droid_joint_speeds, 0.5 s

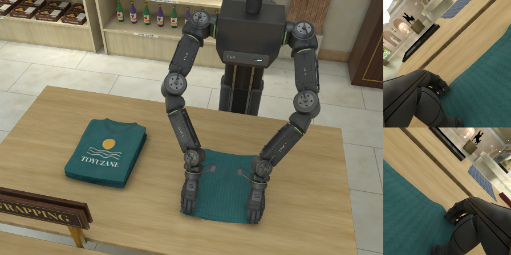R joints 67 16 -110 50 45 -33 71, 651 -126 824, 0 0 -100, 100 1 0, 52, tips 13 7 105, 18 72 105, 3 72 105, -11 72 102, -23 74 92. L joints 66 14 -109 50 42 -35 74, 646 105 822, 0 0 -100, -100 -1 0, 52, tips 13 -7 104, 18 -72 105, 3 -72 105, -10 -72 102, -23 -70 93. Torso joints 834. Base. Camera 1426 0 2055, -69 -12 -71, -19 98 1

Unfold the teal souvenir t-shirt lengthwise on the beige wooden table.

[-0.02, -0.01, 0.00, -0.03, 0.00, 0.01, 0.00, 0.36, 0.000, 0.000, 0.000, 0.000, 0.000, 0.000, 0.000, 0.000, 0.000, 0.000, 0.000, 0.000, 0.000, 0.000, 0.000, -0.01, 0.00, 0.00, -0.01, -0.01, 0.01, 0.00, 0.41, 0.000, -0.011, 0.001, 0.001, 0.008, 0.000, -0.001, 0.003, 0.001, 0.000, 0.011, 0.000, 0.000, 0.009, 0.000, 0.000, 0.000, 0.000, 0.000]
